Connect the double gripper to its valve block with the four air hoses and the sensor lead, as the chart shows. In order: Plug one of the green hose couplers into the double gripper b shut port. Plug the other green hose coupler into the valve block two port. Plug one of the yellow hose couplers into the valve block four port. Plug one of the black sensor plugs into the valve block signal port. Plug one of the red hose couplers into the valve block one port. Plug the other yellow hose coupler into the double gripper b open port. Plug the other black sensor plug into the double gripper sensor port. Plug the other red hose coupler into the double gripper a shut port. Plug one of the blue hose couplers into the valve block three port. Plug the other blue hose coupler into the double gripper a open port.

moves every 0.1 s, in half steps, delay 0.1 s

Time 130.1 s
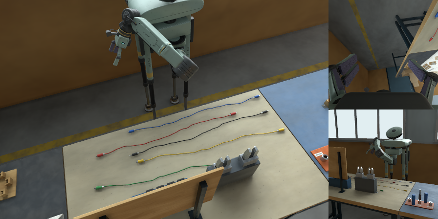C552 R425708499450584477523487403120e517692457

hold
R500494500
R500480500e500482500
R500464500e500464500
R500452500e500454500
R500450500e500452502
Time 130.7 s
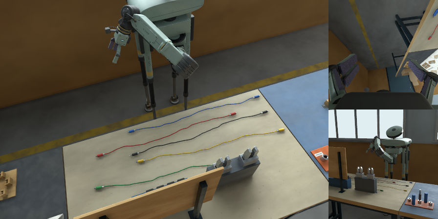C552 R425701499450584477523487403120e517685457

R500456500e500456500
R500466500e500460498
hold
hold
hold
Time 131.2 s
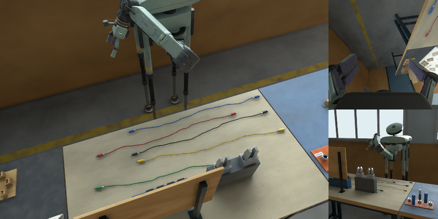C552 R425694499450584477523487403120e517678457

hold
hold
hold
B505495501
B515486503
B525476505
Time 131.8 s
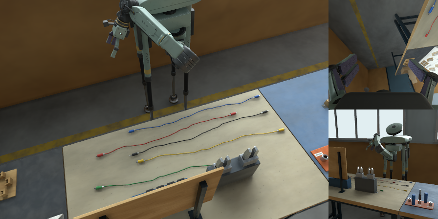C552 R424694496450583476523487404120e517678454

B533469507
B537465507
B537465507
B534468507
B527475506
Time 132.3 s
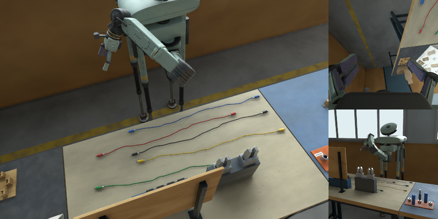C552 R416694471451584476525487404120e510678433

B518483504
B507492502
hold
hold
hold
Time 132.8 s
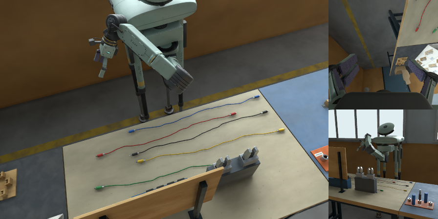C552 R415694466451584475526487404120e508678427

hold
hold
hold
hold
R497504503504502501500
R495508511510504501500e501506498
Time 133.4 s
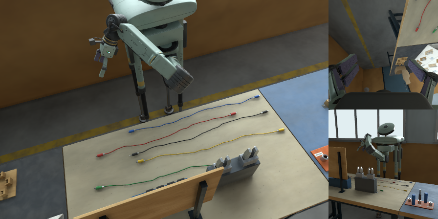C552 R414694466451584476526488404120e508679427

R492512516516506500500e503508497
R488514524523508500500e505512495
R483516533531512502500e506520491
R481516541538512504500e507526489
R480512546547512504500e507530487
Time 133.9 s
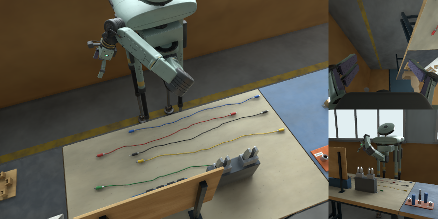C552 R411698472449586496519507402120e509681426

R476504552554512506500e510536486
R472490553561512510500e510540486
R468474550569508514500e512546485
R462458542576504518500e512552485
R458440524580498519500e514554485
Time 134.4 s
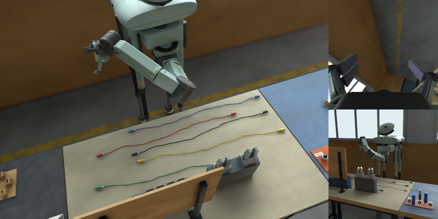C552 R403694486443567549507563422120e512692422

R452424502585492522500e516558488
R446412471591484524500e515560489
R443412435591476522500e515568489
R439418395594468519500e515568491
R435436353597458517500e514570495
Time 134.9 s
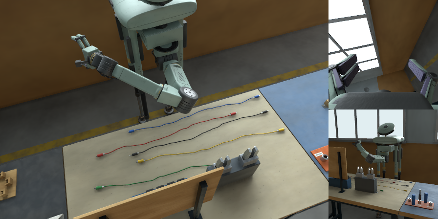C552 R389673475426505567498600491120e515707419

R437464316596450511500e513574497
R441500284596444504500
R453536271589440499500e516564502
R468566268578434494500
R484582277564430486500e509532504
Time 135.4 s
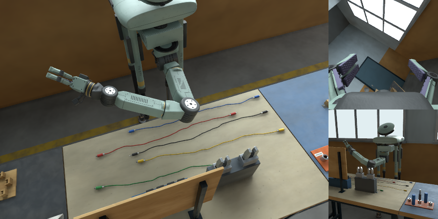C552 R375675421406468510481577561120e519724419

R502578302548434482500e503518503
R520574321538434475500e504502501
R536570340530436471500e498494499
R546572363528442466500e501486498
R555574384526450463500e498482499
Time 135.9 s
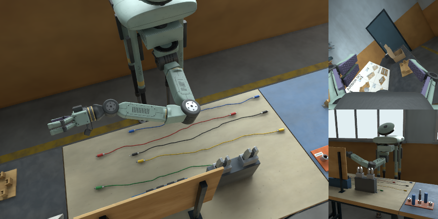C552 R381695376413495451458561567120e519725419

R562580407525456459500e499486498
R567580425525462459500e494488498
R566584445525468459500e492492498
R566574460525472459500e497482497
R562572477525478461500e496486499
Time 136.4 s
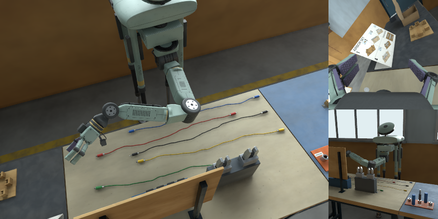C552 R397715358438535430459561567120e519723419

R560562485524482465500e495488497
R553548493521486468500e494488498
R548548500520488472500e497492497
R541532502516492477500e498488499
R532530504513494481500e497494497
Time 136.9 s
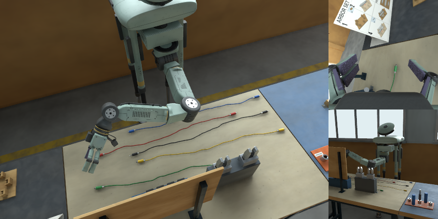C552 R411729357459561433467559574120e519721419

R524516504510496486500e496494499
R514512504506498491500
R506504502
hold
R500500500
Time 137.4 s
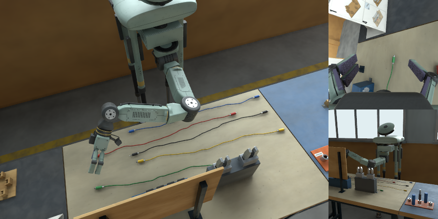C552 R414732357464567435469557576120e519720419

R500500500
hold
R501502498502500499500
R501506498507500498460
R500512494514502495460
R499518489521504491460
R498522485528504489460
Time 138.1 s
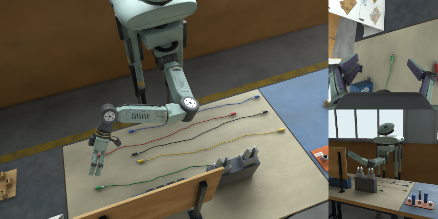C552 R414734356466574442472551581109e516719418

R498526483534504488460
R500528484537504487460
R500528484537504487460
R498528483538506487460
R498530483537506487461
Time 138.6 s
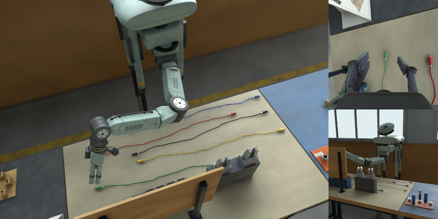C552 R414741352474592471481524595064e501716416

R500526484534504488500
R500522485530504489500
R501518490523502492500
R500512494516502494500
R502506494
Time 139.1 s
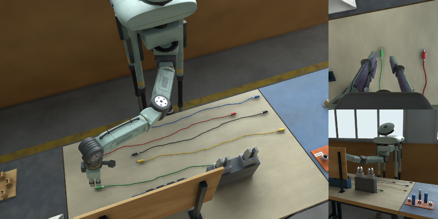C552 R414747349481598497485501599034e482711417

hold
hold
hold
hold
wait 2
R500508500
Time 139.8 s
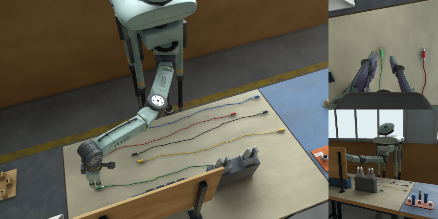C552 R414747348482598497485501599034e481711417

R502518499502498501500
R505536497
R505548495500496500500
R503554497500496500500
R505552497
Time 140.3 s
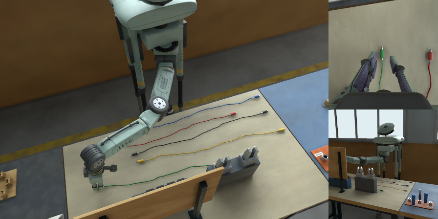C552 R415757347482598497483500599034e483717417

R505540497499498502500
R503526497e513510497
R501512498500498500500
hold
hold
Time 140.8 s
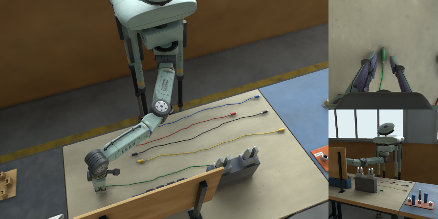C552 R415763347481598497482500598034e485719416

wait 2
R500504500
R500506500
R500508500
R500506500
R500506500
R500506500
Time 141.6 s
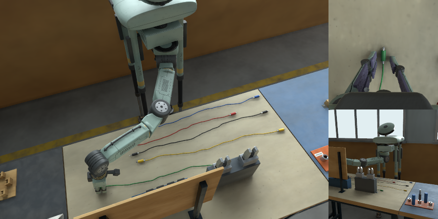C552 R415764347481598497482500598034e485720416

R500500500
hold
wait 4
R501502502
R502504501500502500466
R502504501
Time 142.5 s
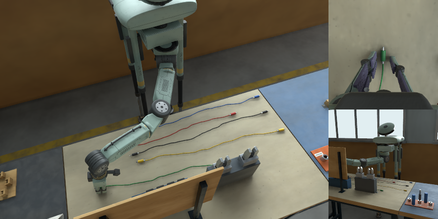C552 R415764347481598497482500598034e485721416

hold
hold
hold
hold
hold
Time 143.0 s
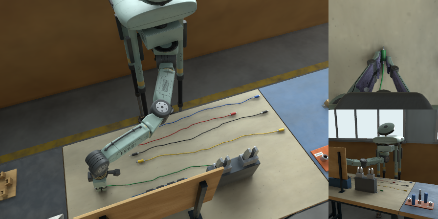C552 R416764347481598497483500598013e485721416

hold
hold
hold
R500494500
R500486500
R504470501498498501500
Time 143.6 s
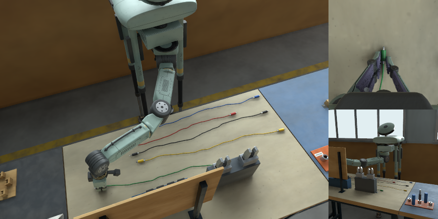C552 R416764347481598497482500598013e485720416

R510460503494494500500
R521456506489490501500
R531458508484486504500
R544460512478480505500
R554466514474476506500e606504507
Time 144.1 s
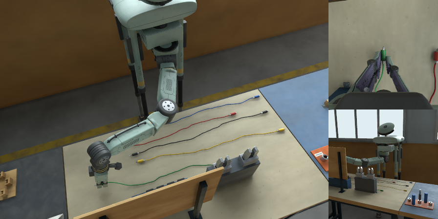C552 R421754348480597485474509596013e500719416

R556470517473476507500
R558470517473476509500
R556470517472476511500
R556470517472476513500
R556468517474476514500
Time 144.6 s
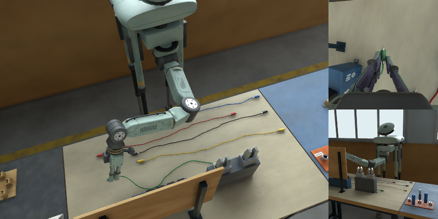C552 R435745353479587456452530582013e525723421

R558470517474476514500
R562472516476476514500e571518535
R565476519479476515500e565516536
R575482522486472515500e566522540
R584490526494470515500e558524540
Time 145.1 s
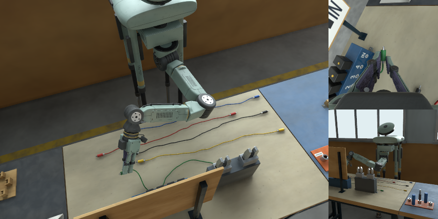C552 R452738358480573434431538562013e543728430

R596494529502468517500e557520544
R603498533506464516500
R601500533507464514500
R601502533507464514500
R601504533509464515500e543520549
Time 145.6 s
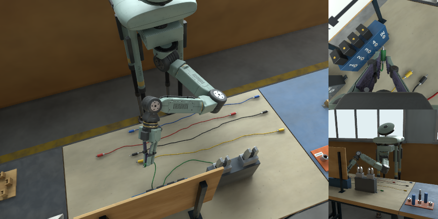C552 R477737366491571430411526538013e557735442

R597508532511466515500e543516550
R589512530515468514500
R582516528521472514500
R573520523526474513500e529484532
R571522523530474512500e539454539
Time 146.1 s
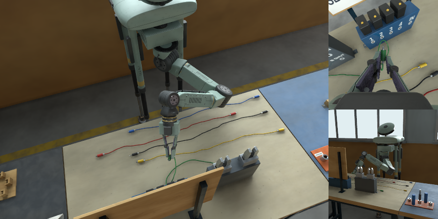C552 R500739373499579438401509513013e566738454

R570524525530474512500e539436541
R570522526530474512500e534440542
R568522526530474510500e524452533
R566522524529474508500e519450530
R567524522528472505500e519452530
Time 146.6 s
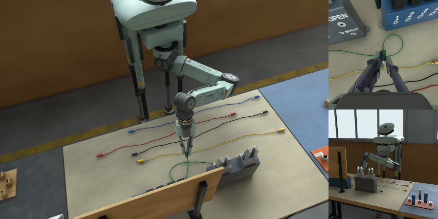C552 R518745380503592461400499490013e575724464

R563522519526474505500
R558524509522478504500
R548524492518482503500
R534528480510490501500
R522524471504496499500
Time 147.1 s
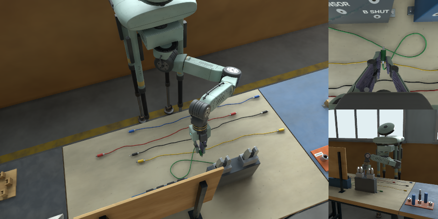C552 R533752381505598481404499471013e576721465

R511518474
R507510481
hold
Re503468505
R498500499
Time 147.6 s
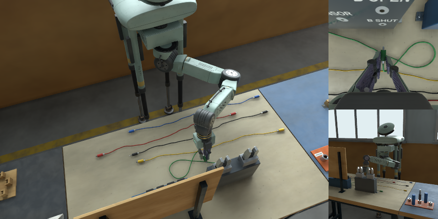C552 R535755377506598482405500470013e575721463

hold
hold
hold
hold
R503500495
R505500487500498500500
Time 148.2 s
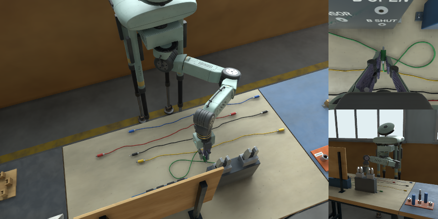C552 R535755376506598482405500470013e575720463

R508500479
R509500473
R512500470
R512500470500498500500
R510500471
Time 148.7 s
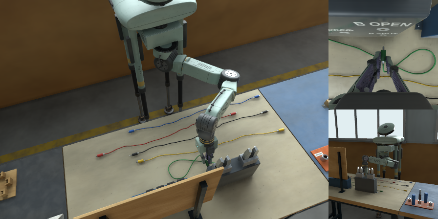C552 R538755370506598482405500469013e572720459

R509500473
R508500477
R507500481
R506500483
R506500485
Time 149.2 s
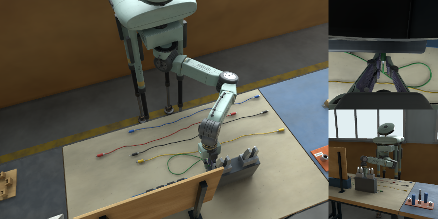C552 R540755364506598482405500468013e570719455

R504500485
R504500485
R505500483e497478497
R507500481
hold
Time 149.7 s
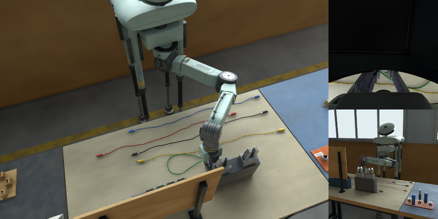C552 R540755363505599485405500469013e568716454

hold
R503500490
R501500498
R500500500
hold
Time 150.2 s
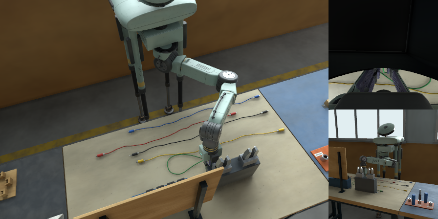C552 R540755363506598483405500468013e569716455

hold
hold
hold
R499500502
R499500504
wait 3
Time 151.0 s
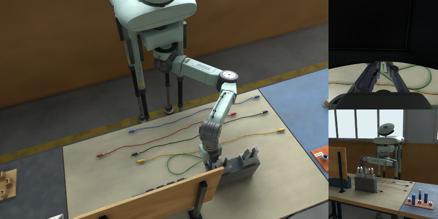C552 R540755363506598482405500468013e570717455

hold
hold
R499500504502500501510
R499500502502500501509
hold
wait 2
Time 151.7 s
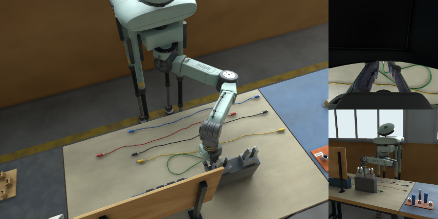C552 R540755363506598483405500468022e569717455

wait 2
R499494504
R497486510500500500512
R495474517498498499500e508482510
R494464523
R499460527493496496500
R506464531489492495500
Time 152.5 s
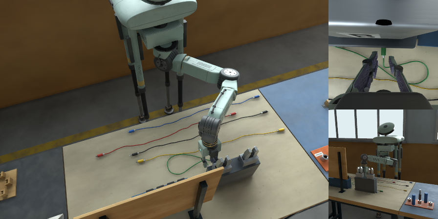C552 R539749367506598481405500467034e572713459

R517468531483486495500
R525474531477482494500
R529482530471480492500e530500566
R531484531469480492500
R533484531469480494500
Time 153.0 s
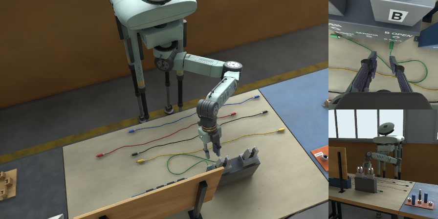C552 R545742375516592463411498454034e579713474

R534482529468480496500
R534486529468480496500
R536488530469480498500
R540488529473478501500
R549490527478474505500e510522556
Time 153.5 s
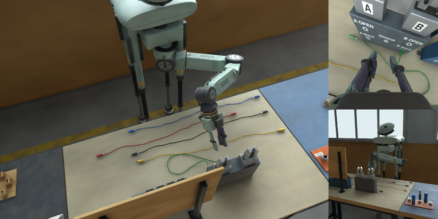C552 R554738383528577443421485441034e584720491

R556494525483472508500e506518547
R564498523487470511500e502518538
R567500520492468516500e501520527
R568504516495470519500e499516518
R561506510501474521500
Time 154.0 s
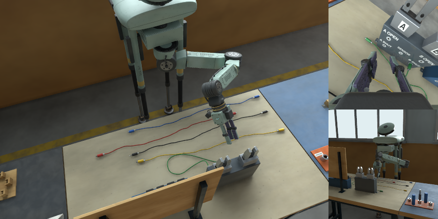C552 R569737389536573442441470425034e585725500

R557508503506478524500
R553508493511484528500
R551512487515488529500
R547512485517488529500
R545512485519488532500
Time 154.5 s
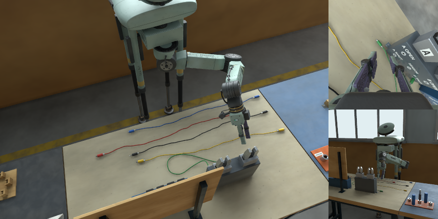C552 R584739388525585454462465414034e585725495

R547512485520488532500e494478453
R546512483521488530500e491472446
R540512482520488528500
R533514478520488526500
R524514471522486526500
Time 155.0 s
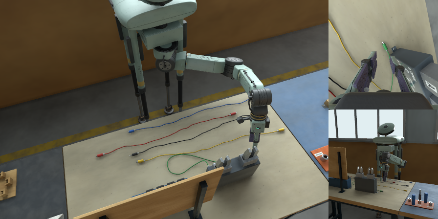C552 R595743383503596473480474405034e582720480

R512514468522486526500
R504514468521488522500
R501512471518490519500
R499510479512492511500
R501506488507496506500
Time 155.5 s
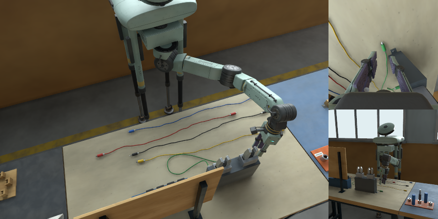C552 R597746376484598490494489401034e572713460

R502504494503498503500
hold
R500500500
hold
hold
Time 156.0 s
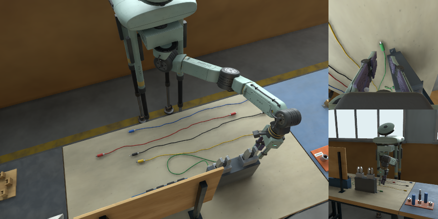C552 R597747375482598492496491400034e571713458

hold
hold
R500508500500500500497
R500518500
R500534500
R501548498501500498500
